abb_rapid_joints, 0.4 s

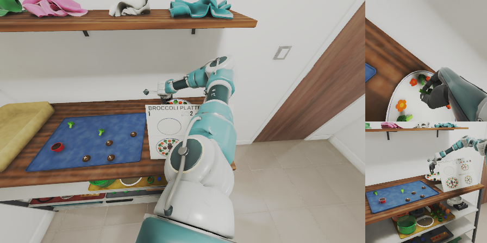R joints 60 99 -90 86 53 -48 85, 345 -692 83, -1 -1 -100, 31 -95 0, 0, tips 16 36 124, 16 56 125, 7 45 62, -10 43 56, -22 42 51. Torso joints 781. Base. Head -76 48. Camera 70 -83 641, 16 -65 -75, -97 -24 0
MoveAbsJ [59.6,98.5,-90.1,86.4,52.7,-48.0,84.8], vmax, fine, tool0;
g_MoveTo 0.0;
Set_thumb [15.5,36.4,124.0];
Set_index [16.3,56.4,125.3];
Set_middle [6.8,44.9,62.3];
Set_ring [-10.3,42.9,55.6];
Set_little [-21.9,41.5,50.8];
Set_torso [781.2];
Set_base [0.0,0.0,0.0];
Set_head [-75.9,48.0];

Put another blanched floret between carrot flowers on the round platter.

MoveAbsJ [59.6,98.5,-90.1,86.5,52.6,-48.1,84.9], vmax, fine, tool0;
g_MoveTo 0.3;
Set_thumb [17.1,47.2,120.7];
Set_index [17.8,46.2,121.5];
Set_middle [6.8,44.3,62.9];
Set_ring [-10.7,42.3,56.1];
Set_little [-21.4,41.2,51.2];
Set_base [-97.1,-30.6,0.0];
